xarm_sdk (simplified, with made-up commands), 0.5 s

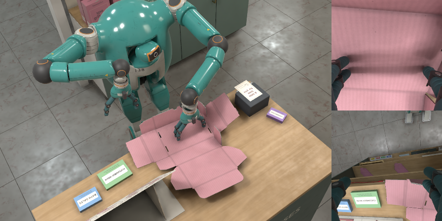R 358 -225 170, 0 -17 -98, 1 98 -17, 119, tips 0 -68 146, 12 67 147, -12 68 147. L 522 28 30, -1 0 -100, 2 100 0, 119, tips 0 68 146, 12 -68 146, -12 -68 146. Base. Camera 1451 -442 1459, -59 23 -77, 45 89 -8
right.set_servo_cartesian([357.7, -225.0, 169.7, -170.0, 0.1, 179.4])
right.set_gripper_position(800)
right.move_thumb(0.0, -68.4, 145.6)
right.move_index(11.5, 67.1, 146.6)
right.move_middle(-11.5, 67.5, 146.8)
left.set_servo_cartesian([521.7, 28.1, 30.1, 179.9, -0.3, 179.1])
left.set_gripper_position(802)
left.move_thumb(0.0, 68.5, 145.6)
left.move_index(11.5, -67.6, 146.1)
left.move_middle(-11.5, -67.6, 146.2)
base.move(0.0, 0.0, 0.0)

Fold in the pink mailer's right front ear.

right.set_servo_cartesian([358.8, -223.6, 169.3, -170.0, -0.3, 179.4])
right.set_gripper_position(796)
right.move_thumb(0.0, -68.3, 145.6)
right.move_index(11.5, 67.1, 146.4)
right.move_middle(-11.5, 66.8, 147.1)
left.set_servo_cartesian([522.4, 28.2, 10.3, 180.1, -0.2, 179.2])
left.set_gripper_position(803)
left.move_thumb(0.0, 68.1, 145.5)
left.move_index(11.5, -67.5, 147.1)
left.move_middle(-11.5, -68.2, 146.3)
base.move(0.2, 0.0, 0.0)
